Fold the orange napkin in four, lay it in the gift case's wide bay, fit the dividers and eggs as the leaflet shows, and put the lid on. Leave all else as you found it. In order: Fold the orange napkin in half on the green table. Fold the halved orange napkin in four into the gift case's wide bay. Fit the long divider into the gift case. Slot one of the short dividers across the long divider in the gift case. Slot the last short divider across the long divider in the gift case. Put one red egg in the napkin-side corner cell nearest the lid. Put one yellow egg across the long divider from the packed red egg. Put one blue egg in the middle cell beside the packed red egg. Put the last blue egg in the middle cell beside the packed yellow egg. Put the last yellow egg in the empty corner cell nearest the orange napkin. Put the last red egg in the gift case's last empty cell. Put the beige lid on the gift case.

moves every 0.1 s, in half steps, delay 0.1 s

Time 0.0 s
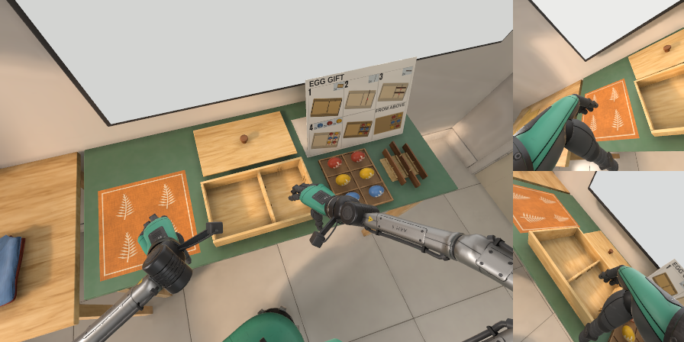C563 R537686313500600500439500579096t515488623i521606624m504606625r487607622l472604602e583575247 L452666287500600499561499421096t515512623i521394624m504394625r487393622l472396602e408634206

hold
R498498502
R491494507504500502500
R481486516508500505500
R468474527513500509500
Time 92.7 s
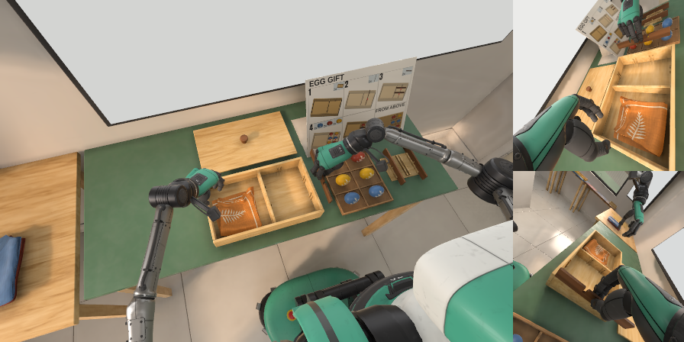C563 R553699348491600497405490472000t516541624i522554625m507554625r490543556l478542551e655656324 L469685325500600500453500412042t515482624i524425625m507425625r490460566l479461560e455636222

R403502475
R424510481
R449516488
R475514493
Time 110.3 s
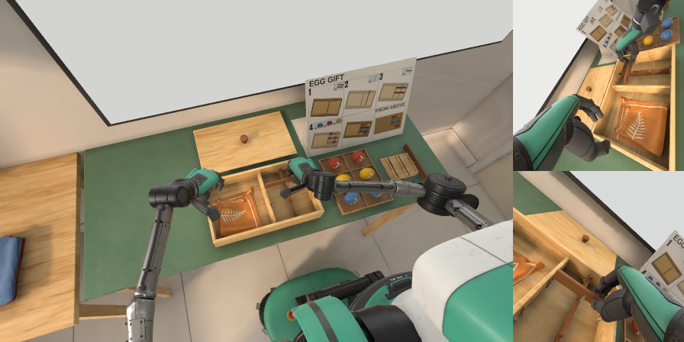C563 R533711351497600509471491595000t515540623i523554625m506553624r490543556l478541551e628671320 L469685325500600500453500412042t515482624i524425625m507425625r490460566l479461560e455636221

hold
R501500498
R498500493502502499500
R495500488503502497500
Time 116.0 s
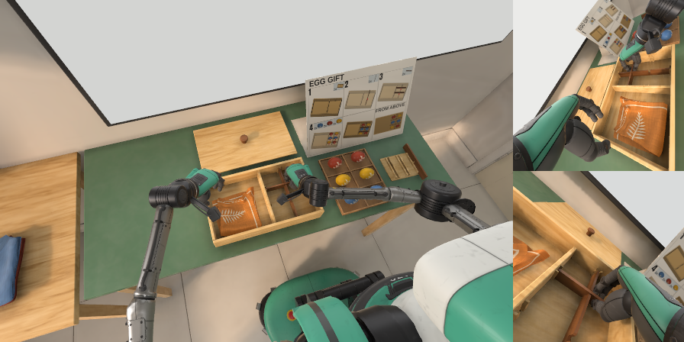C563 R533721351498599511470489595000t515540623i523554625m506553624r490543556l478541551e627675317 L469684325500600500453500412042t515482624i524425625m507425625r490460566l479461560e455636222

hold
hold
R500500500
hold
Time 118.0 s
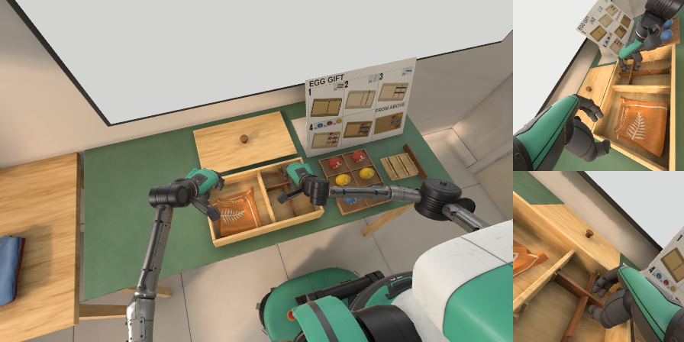C563 R533715351498599511470489595022t515528624i524566625m506565625r490541564l478540558e627673318 L469685325500600500453500412042t515482624i524425625m507425625r490460566l479461560e455636221

R516410502498496499500m501500500r500500502
R545434510498484499500r500500502l501500501e553472519
R578472517501472498500r500499501e601476511
R599494523500464500500e627480498
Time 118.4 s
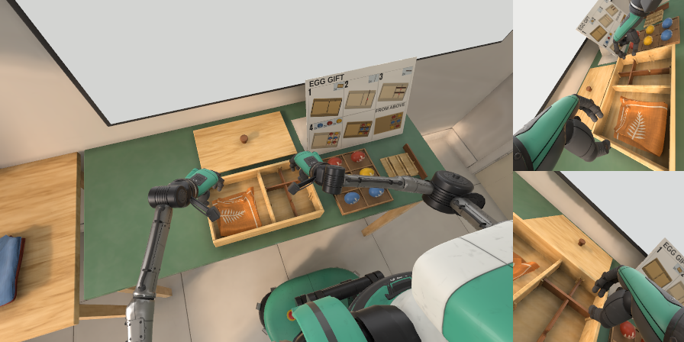C563 R539702353497599510463490592022t515528624i524566625m507565625r490541566l479539559e632669321 L468685325500600500453500412042t515482624i524425625m507425625r490460566l479461560e455636222

R606502523498462499500e633476485
R606502523498462499500e628468473
R603500524500462500500e619458466
R604502522498462499500
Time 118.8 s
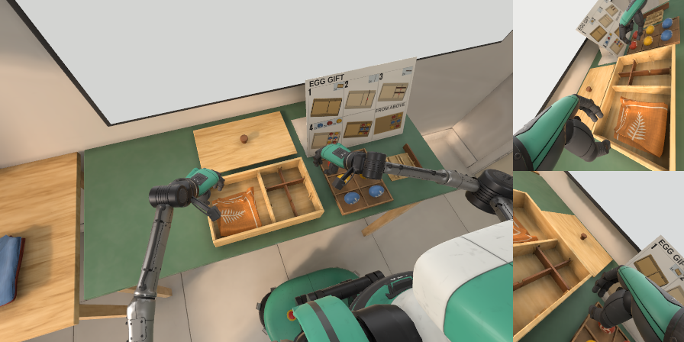C563 R561702358495599509439490579022t515528624i524566625m507565625r490540566l479540559e659664319 L469684325500600500453500412042t515482624i524425625m507425625r490460566l479461560e455636222

R604504522498464499500
R603504524498464501500
R605502527498462501500
R605500527498462499500
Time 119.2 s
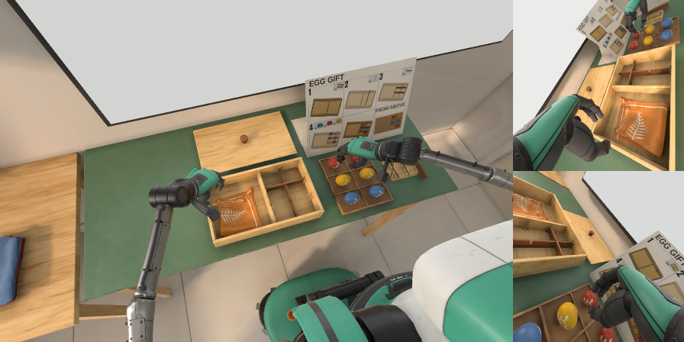C563 R586702364493600506418491556022t515528624i524566625m507565625r490540566l479540559e684651308 L469685325500600500453500412042t515482624i524425625m507425625r490460566l479461560e455636221

R605502527500464500500
R605502525500464500500
R605502527498464499500
R605502527498462499500
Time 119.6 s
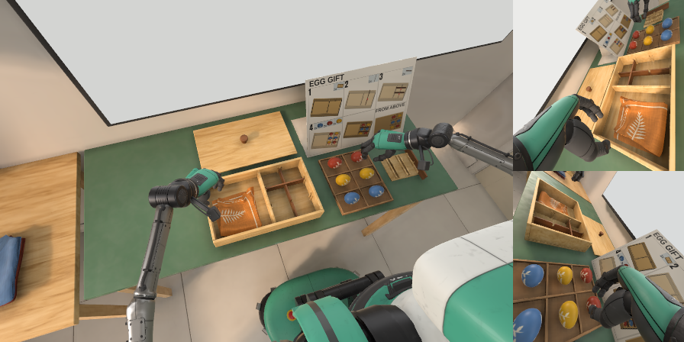C563 R605702369492600505407491536022t515528624i524566625m507565625r490540566l479540559e691646302 L469685325500600500453500412042t515482624i524425625m507425625r490460566l479461560e455636221

R603502524498462501500
R603502524499462502500
R601502524500462500500
R601502524499462498500e481506524
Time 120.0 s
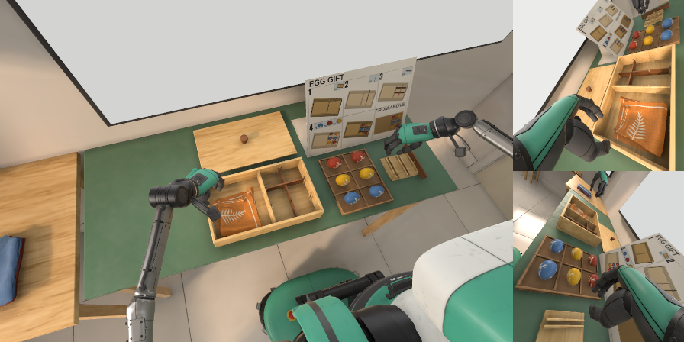C563 R627703374490599501401490509022t515528624i524566625m507565625r490540566l479540559e692645300 L469685325500600500453500412042t515482624i524425625m507425625r490460566l479461560e455636221

R601504524499462498500e474506534
R593512524499462498500
R582526518499466498500
R555540511499478498500
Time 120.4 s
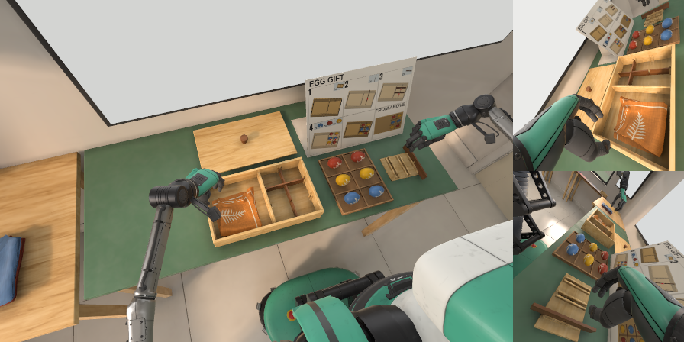C563 R648704379490599499402490482022t515528624i524566625m507565625r490540566l479540559e687647306 L469685325500600500453500412042t515482624i524425625m507425625r490460566l479461560e454636222

R526548505
R508536500
hold
hold
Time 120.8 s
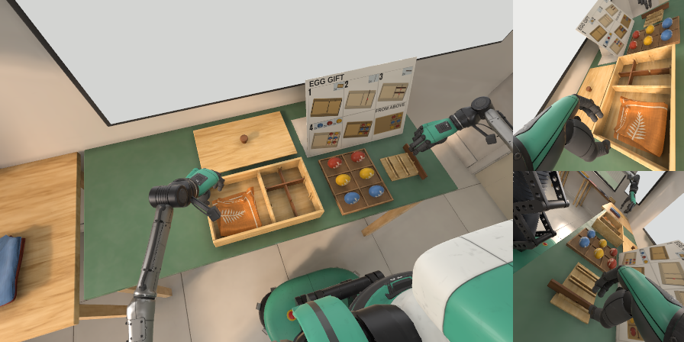C563 R654712380490600497404490476022t515528624i524566625m507565625r490540566l479540559e682650311 L469685325500600500453500412042t515482624i524425625m507425625r490460566l479461560e455636221

hold
hold
R501518502
R503538503499500502500
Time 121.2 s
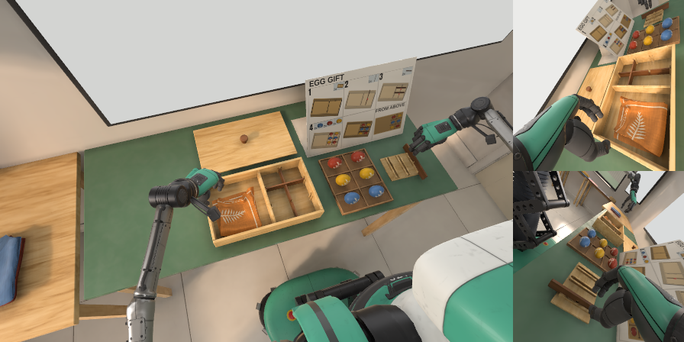C563 R654713380491600497403491476022t515528624i524566625m507565625r490540566l479540559e681651311 L469684325500600500453500412042t515482624i524425625m507425625r490460566l479461560e454636222

R503544503
R501536502
R500520500
hold
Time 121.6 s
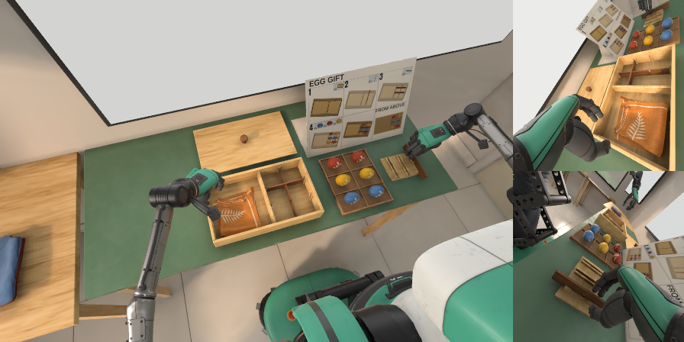C563 R654720381490599497404489476022t515528624i524566625m507565625r490540566l479540559e678654313 L469685325500600500453500412042t515482624i524425625m507425625r490460566l479461560e454636222

hold
Rt500502500i500498500m500497500
Rt500504500i500496500m500495500
Ri500496500
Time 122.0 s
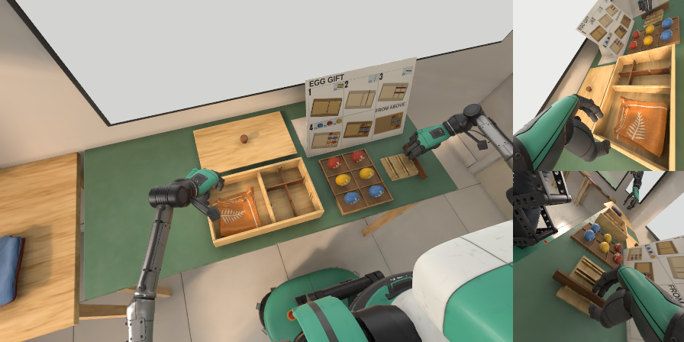C563 R654721381490599497404490476018t515530624i524564625m507563625r490540566l479540559e678654313 L469685325500600500453500412042t515482624i524425625m507425625r490460566l479461560e455636221

Rt500503500i500495500m500495500
Rt500503500i500495500m500495500
Rt500503500i500495500m500495500
Rt500503500i500495500m500495500
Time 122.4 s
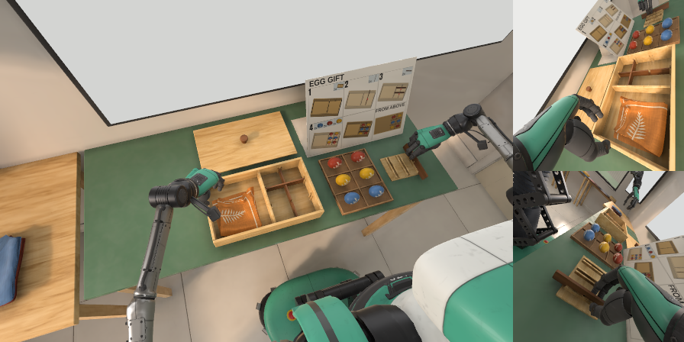C563 R654721381490599497404490476010t515533624i524559625m507557625r490540566l479540559e678654313 L469685325500600500453500412042t515482624i524425625m507425625r490460566l479461560e455636221

Rt500503500i500495500m500494500
Rt500503500i500495500
Rt500504500i500495500m499499499
Rt500507498i499497499m499495498
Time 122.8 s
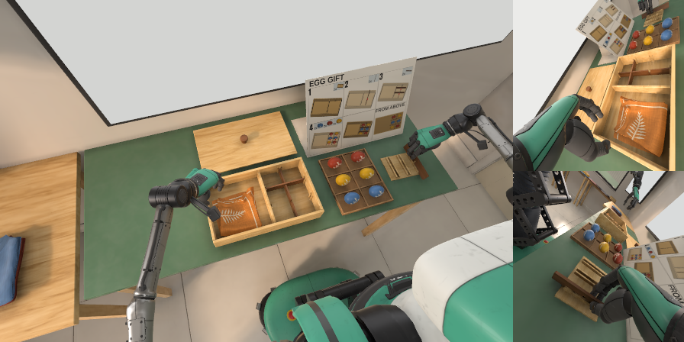C563 R654721381490599497404490476003t515535624i524554626m507553626r490540566l479540559e678654313 L469685325500600500453500412042t515482624i524425625m507425625r490460566l479461560e455636221

Rt502523490i497490495m498488493r500501498l500500498
Rt505535481i495484491m498482489r500500497
Rt506537479i495482490m499481488l500500497
R500498500i495481490m499480487r500500497
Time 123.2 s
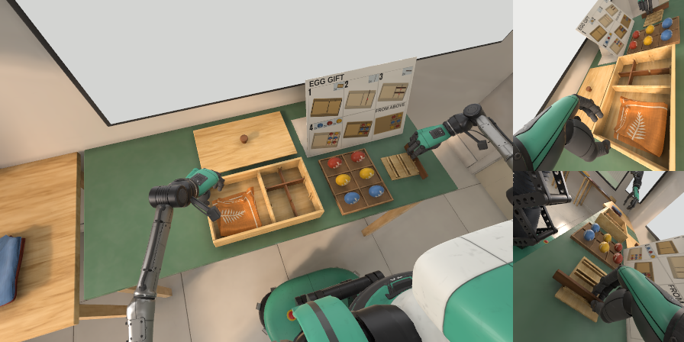C563 R654721381490599497404490476000t515539623i523553625m506552625r490540564l479540557e678654313 L469685325500600500453500412042t515482624i524425625m507425625r490460566l479461560e454636222

R500488500t505535480i496480490r500500497l501501498
R500474500l501501498
R500462500r500500497l501501498
R498450499
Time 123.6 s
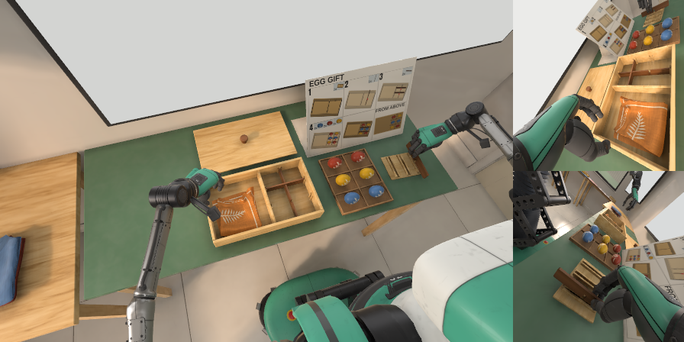C563 R654716381490599497404490476000t516539623i523553625m507552625r490540560l479541554e679652312 L469685325500600500453500412042t515482624i524425625m507425625r490460566l479461560e454636222

R497426497r500501497l500500498
R489412495500504500500e530466483
R466426487500514500500r500501498l500500498e539466471
R442450476499524502500
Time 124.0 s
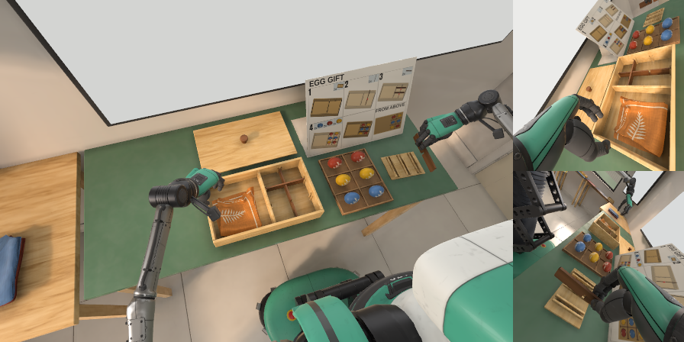C563 R652702380490600498403490478000t516539623i523553625m507552625r490541558l479541553e684648310 L469684325500600500453500412042t515482624i524425625m507425625r490460566l479461560e455636222

R422478468498530501500
R408494464499534502500t504534481r499501499l500501499
R401502460499538502500
R401502460499538502500
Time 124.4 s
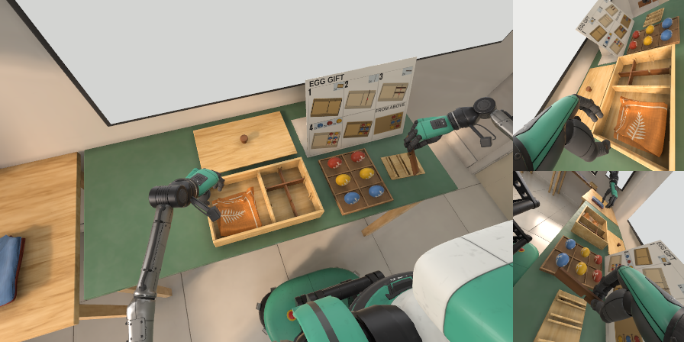C563 R632698372491600500401491504000t516539623i523553625m507552625r490542556l478542551e694642299 L469685325500600500453500412042t515482624i524425625m507425625r490460566l479461560e455636222

R400504462499538502500
R402504463499538502500
R402504463501538502500
R400504462501536502500
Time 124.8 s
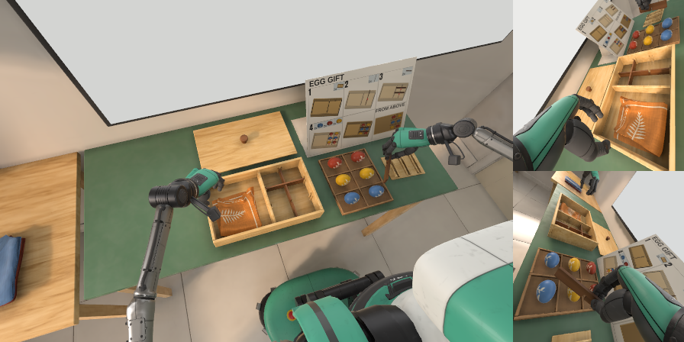C563 R614698365491600502404491528000t516539623i523553625m507552625r490542556l478542551e695641297 L469685325500600500453500412042t515482624i524425625m507425625r490460566l479461560e454636222

R399502462499536502500
R400502462500536500500e474520532
R402502463502538501500
R402502463501538502500t503534481r500501499
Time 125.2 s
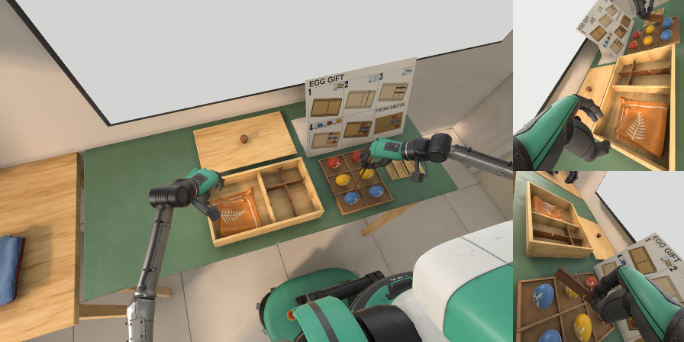C563 R594699357492600505415491552000t516539623i523553625m507552625r490542556l478542551e692644301 L469685325500600500453500412042t515482624i524425625m507425625r490460566l479461560e454636222

R402502463499538502500
R402502465500538500500
R402502465500538500500
R402502465502538501500
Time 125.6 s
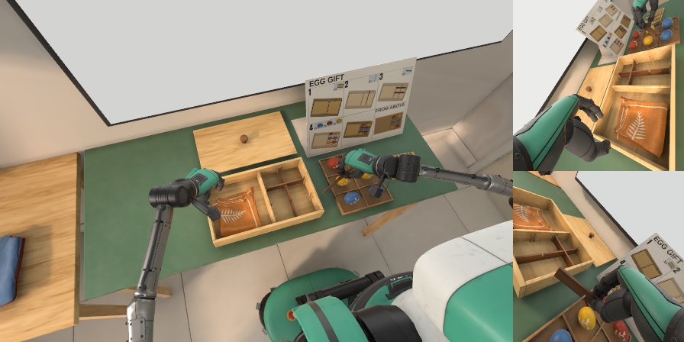C563 R573700349493600507433490573000t515539623i522553625m507552625r490543556l478542551e679655310 L469684325500600500453500412042t515482624i524425625m507425625r490460566l479461560e454636222

R402502463502538501500e377556541
R402502463500538500500e366546534
R402502463501536498500e359538523
R406506464501534498500e362532510
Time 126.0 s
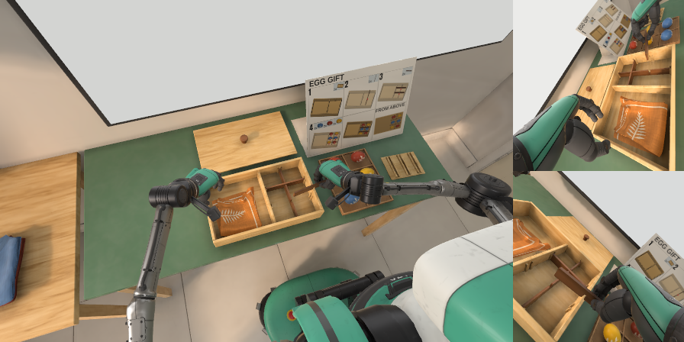C563 R552700341494599509456490589000t515539623i522553625m507552625r490543556l478542551e654668319 L469684325500600500453500412042t515482624i524425625m507425625r490460566l479461560e455636222

R427512472500528500500e394522500
R453518483500518500500
R477514492500508500500t502534482
hold
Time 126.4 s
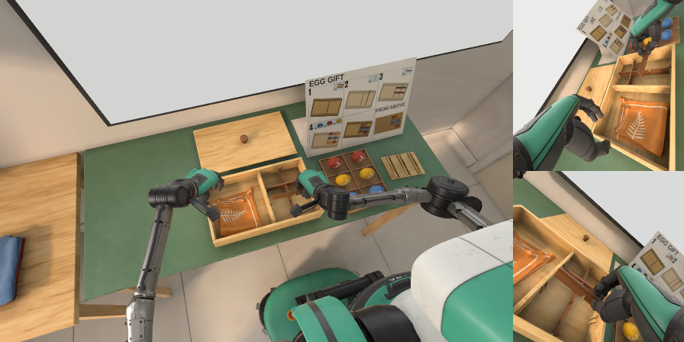C563 R538703336497599510472490595000t515539623i522553625m507552625r490543556l478542551e632673319 L469685325500600500453500412042t515482624i524425625m507425625r490460566l479461560e454636222

R501500498500500500500
hold
hold
hold
R497506497502490499500
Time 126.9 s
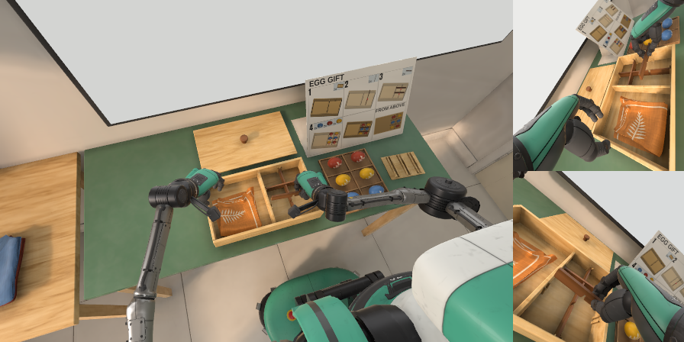C563 R538703335497599510472490596000t515539623i522553625m507552625r490543556l478542551e630673319 L469685325500600500453500412042t515482624i524425625m507425625r490460566l479461560e455636221

R493512496505484497500
R495516496504488499500
R500516500
R506514502
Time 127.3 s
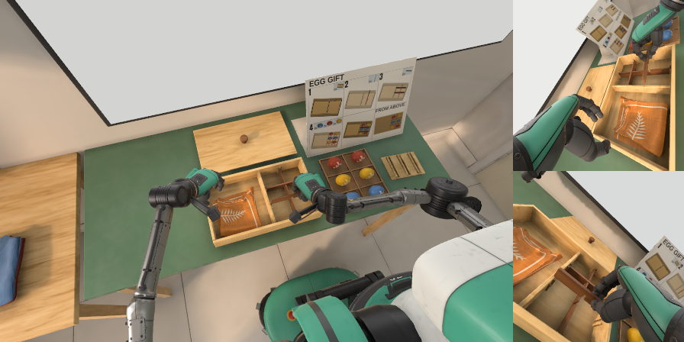C563 R537706335497599512464488593000t515539623i522553625m507552625r490543556l478542551e632674318 L469685325500600500453500412042t515482624i524425625m507425625r490460566l479461560e455636221

R508512502
R504508499
R502506499
R500512500
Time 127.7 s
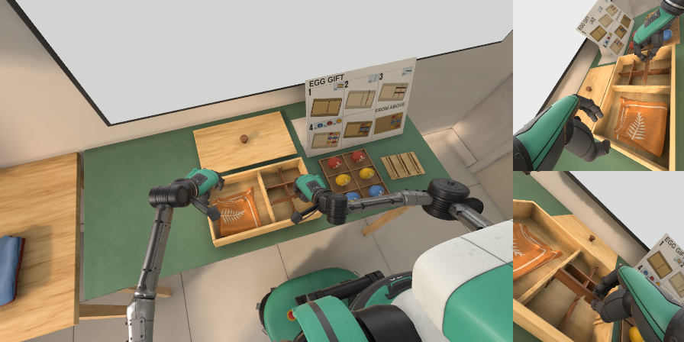C563 R538708335497599512465488593000t515539623i522553625m507552625r490543556l478542551e633674318 L469685325500600500453500412042t515482624i524425625m507425625r490460566l479461560e454636222

R500518500
R500514500
hold
hold
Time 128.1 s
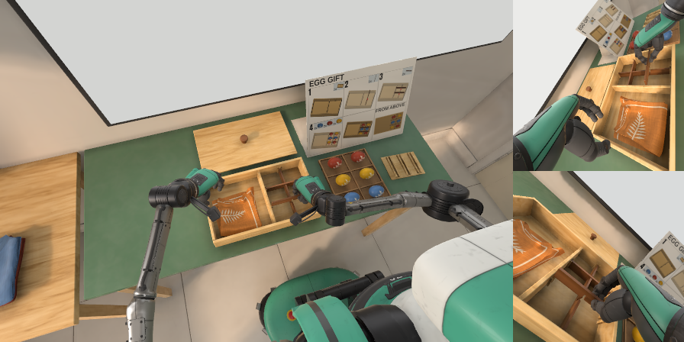C563 R538711335497599512464488593000t515539623i522553625m507552625r490543556l478542551e633675317 L469685325500600500453500412042t515482624i524425625m507425625r490460566l479461560e454636222

hold
R500502500
R498506499502500499500t501534481
R496510499
R499510498
R501510498
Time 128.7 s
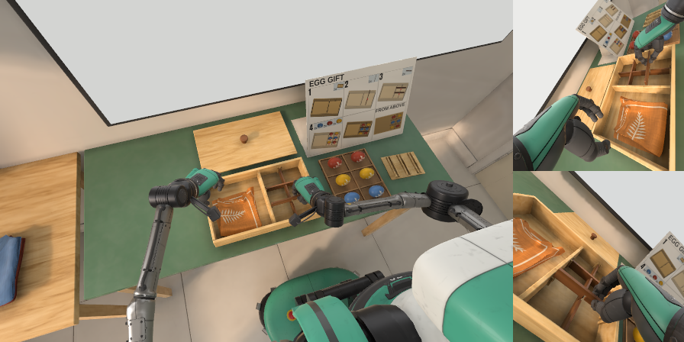C563 R537712335497599513464487593000t515539623i522553625m507552625r490543556l478542551e633675317 L469685325500600500453500412042t515482624i524425625m507425625r490460566l479461560e454636222

R500512500
R500512500
R500510500
R500510500
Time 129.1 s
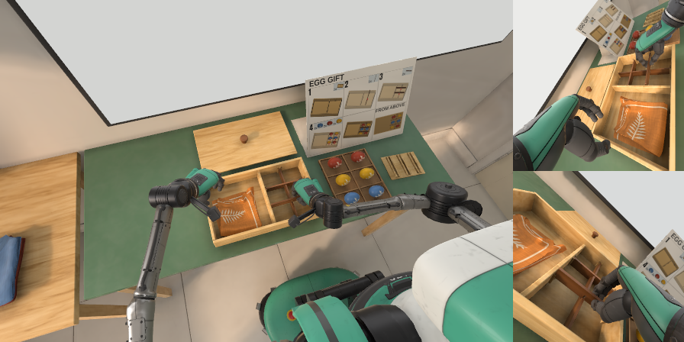C563 R537715335497599513464487593000t515539623i522553625m507552625r490543556l478542551e633677316 L469685325500600500453500412042t515482624i524425625m507425625r490460566l479461560e454636222

R500510500
R500510500
R500510500e502498501
R500512500e502496501
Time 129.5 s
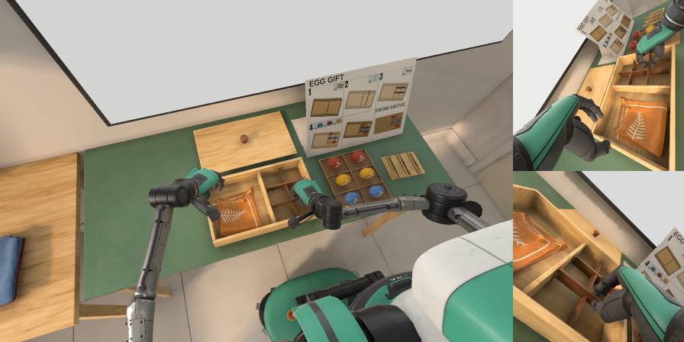C563 R537717335497599513465487593000t515539623i522553625m507552625r490543556l478542551e633677316 L469685325500600500453500412042t515482624i524425625m507425625r490460566l479461560e454636222

R500510500
R500510500
R500512500
R500512500
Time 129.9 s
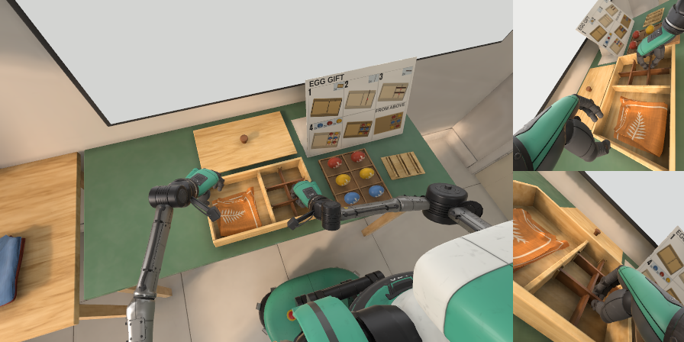C563 R537719335497599513464487593000t515539623i522553625m507552625r490543556l478542551e633677315 L469685325500600500453500412042t515482624i524425625m507425625r490460566l479461560e455636222

hold
R500500500500500500500
hold
hold
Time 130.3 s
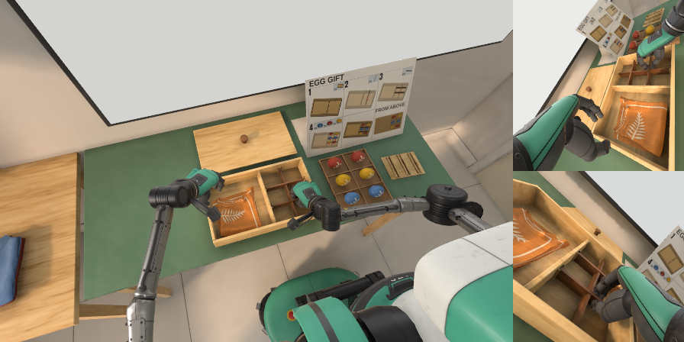C563 R537720335497599514465486592000t514539623i522553625m507552625r490543556l478542551e633677315 L469684325500600500453500412042t515482624i524425625m507425625r490460566l479461560e455636222

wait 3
Rt501532484i497481491m498480488
Rt500516494i499491497m499490495
Rt500499500i501500500m501500500
Ri500501500m500501500
Rt500499500i499502500m500502500
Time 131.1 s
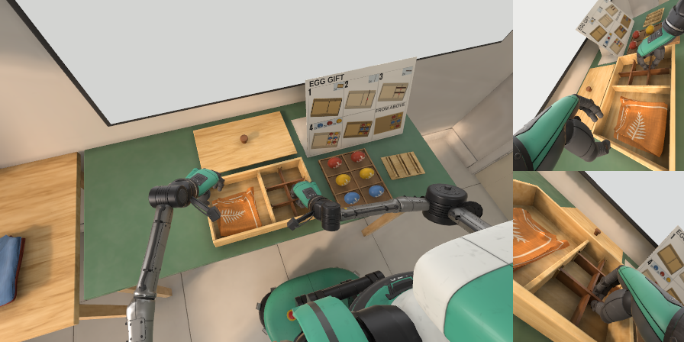C563 R537720335497599514465486593001t515537624i523554626m507553626r490543556l478542551e633677315 L469685325500600500453500412042t515482624i524425625m507425625r490460566l479461560e455636222

Rt500499499i499502499m499502499
Rt500498499i500503499m500503499
Rt500491500i501509500m500511500r500499502l500499501
Rt500491501r500498506l501498505
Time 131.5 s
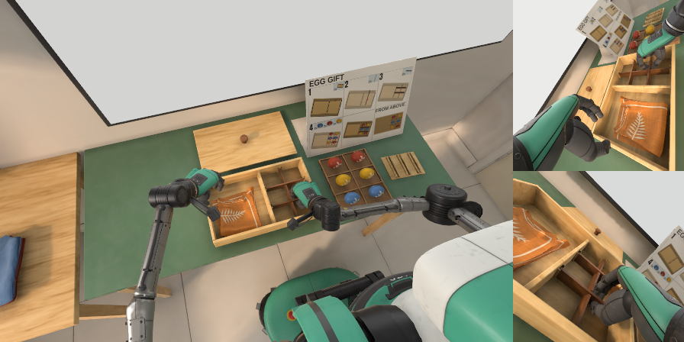C563 R537720335497599513465486592009t515534623i522558625m507558625r490543556l478542551e633677315 L469685325500600500453500412042t515482624i524425625m507425625r490460566l479461560e455636222

Rt500494501r500499505l500499504
Ri501503500r500499503l500499503
R502482501r500498503l501498503
R502456501r500498504l501498503
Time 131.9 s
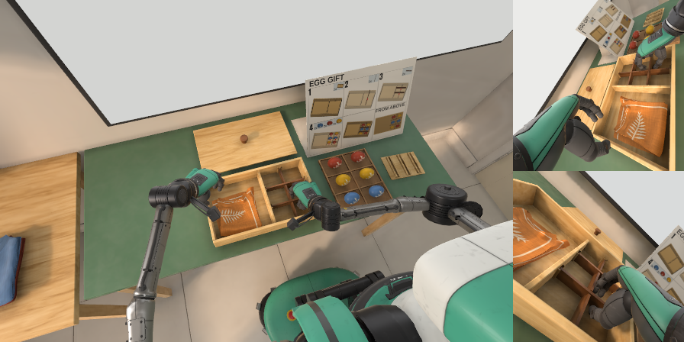C563 R537719335497599513465486592022t515528624i524565625m507565626r490540561l478539556e633677315 L469685325500600500453500412042t515482624i524425625m507425625r490460566l479461560e455636222

R500434500r500499503
R501420498r500500502
R501424498l500501501e491476518
R500440500r500501501e489476516
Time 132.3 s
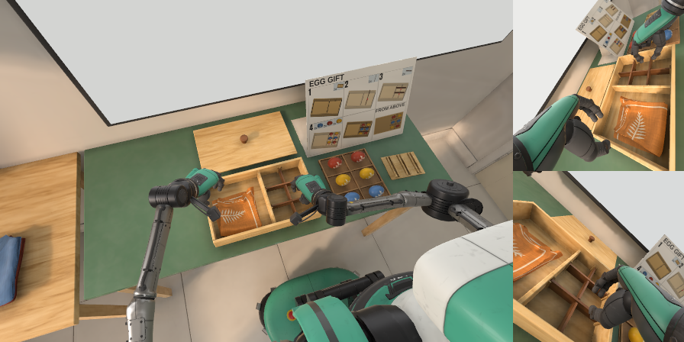C563 R538704335497599514465486592022t515528624i524565625m507565626r490539565l479538558e632673318 L469685325500600500453500412042t515482624i524425625m507425625r490460566l479461560e455636222

R500462500r500501501
R500482500r500501501l500500501
hold
hold
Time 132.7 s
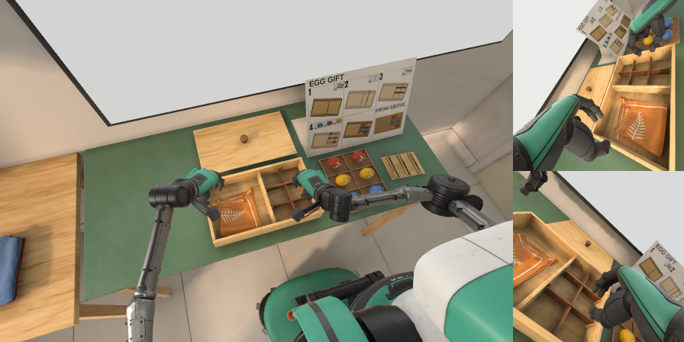C563 R537699335497599513465486593022t515528624i524565625m507565626r490540566l479539559e631671320 L469685325500600500453500412042t515482624i524425625m507425625r490460566l479461560e455636222

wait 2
Rt501499501i500503501m499499499
Rt500490503i499513503m499490492
Rt500475502i496527502m498479474
Rt500466499i496533498m500479458
Rt500470497i493527496m500489461
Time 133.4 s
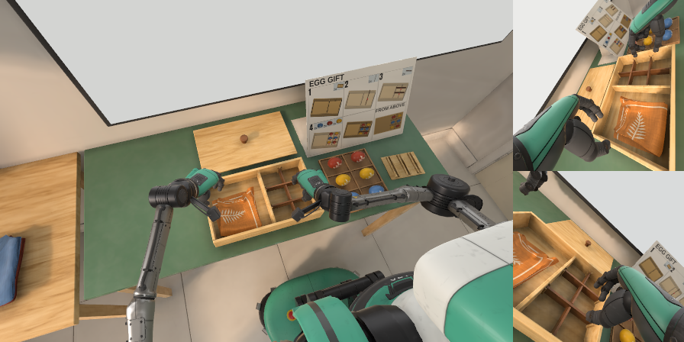C563 R537699335497599513465486593046t515506627i521591628m505545600r490540566l478539560e631671320 L469685325500600500453500412042t515482624i524425625m507425625r490460566l479461560e455636222

Ri494515496m501498479
Rt500492498m501500492
Rm500501495
Rt501503501m500501496
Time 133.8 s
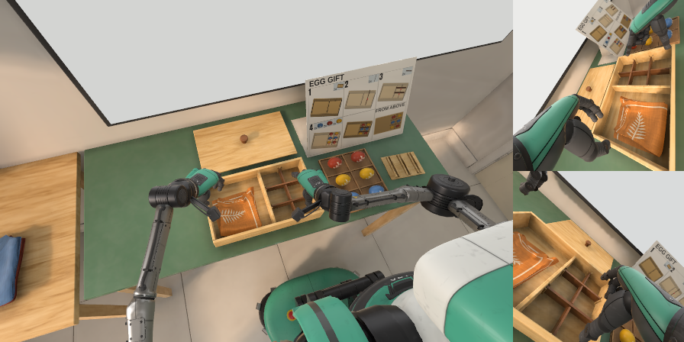C563 R537699335497599513465486593070t515489623i515606624m506543578r490540566l478539560e631671320 L469685325500600500453500412042t515482624i524425625m507425625r490460566l479461560e455636222

R515500514t500510501i500494502
R537502537498502499500t500511501i500489502
R558504560496504501500t500512500i500489501
R570506571496504501500t500511500i500489500
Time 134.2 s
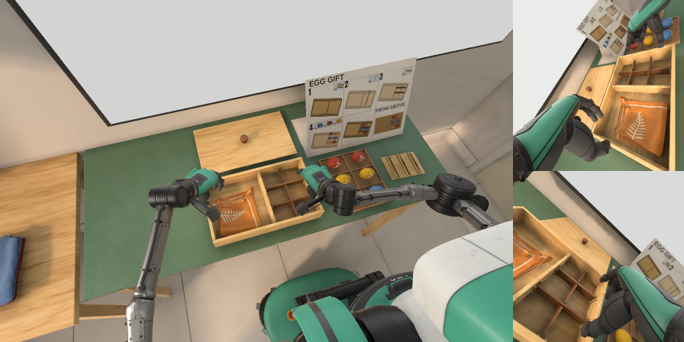C563 R542699340497599513465487593057t515498625i515597626m506544575r490540566l479539560e635671320 L469685325500600500453500412042t515482624i524425625m507425625r490460566l479461560e455636222

R575504575496504501500t500512500i500490500e575480500
R575504575494504498500t500507500i500488500e571476499
R575504575496504499500t500506500i500490500e566478495
R575506575496504499500t500504500i500497500
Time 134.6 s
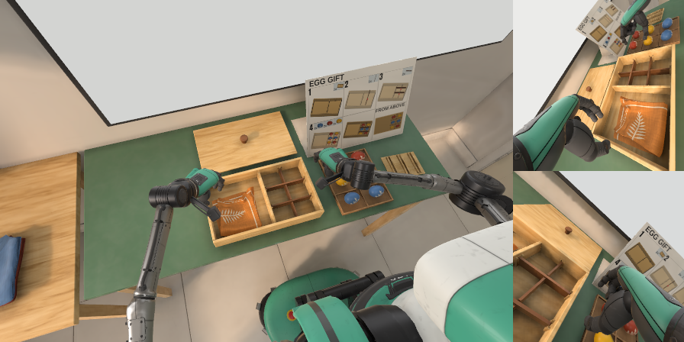C563 R558701356498600509468491594038t515510624i515584626m506544575r490540566l479539560e650667320 L469685325500600500453500412042t515482624i524425625m507425625r490460566l479461560e455636222

R575508575496504501500i500497500
R573514574496504501500t500504500i500494500m500500499
R557526557496504499500t501515498i502482497m500500497r500500498l500501498
R531540529498502499500t500503500i500496500m501500500r500499500l501500500
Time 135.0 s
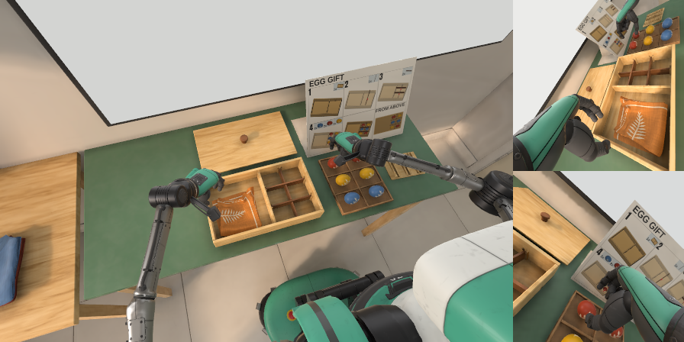C563 R575704373499600505471495596027t515517624i516574625m506544573r490540566l478539559e663663317 L469684325500600500453500412042t515482624i524425625m507425625r490460566l479461560e455636221

R512536510t500497500i500505500m500500501r500500501
R501518502r500500501l500500501
Ri499506500
hold
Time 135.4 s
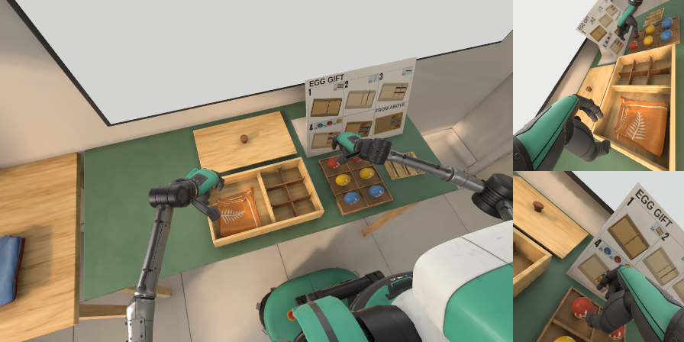C563 R576709375499600505471495596032t515514624i515579625m506544574r490540566l478539559e664665316 L469685325500600500453500412042t515482624i524425625m507425625r490460566l479461560e455636221

hold
R499504498500492500500
R499510496500480500500
R500518494500474500500
R499522496502474501500e516492494
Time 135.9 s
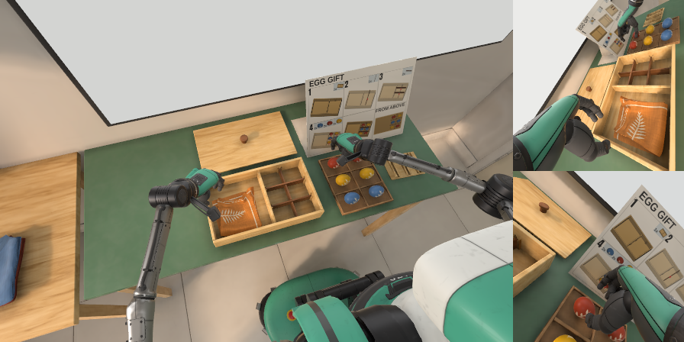C563 R576710374498600505465495593032t515514624i515579625m506544574r490540566l478539559e665664316 L469685325500600500453500412042t515482624i524425625m507425625r490460566l479461560e455636222

R499530496502480501500
R501538498
R501536498
hold
